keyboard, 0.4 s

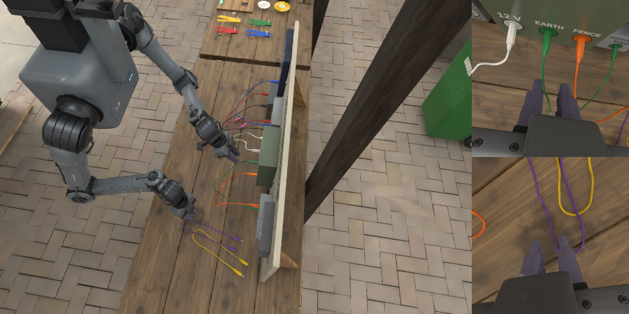R -188 1167 352, 22 97 -13, -51 0 -86, 21. L -2 1033 559, 49 87 -8, -15 0 -99, 21. Base. Camera 1242, 0 88 48, 100 0 0

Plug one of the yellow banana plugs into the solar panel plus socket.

R> a1 f47 s3 q3 x5
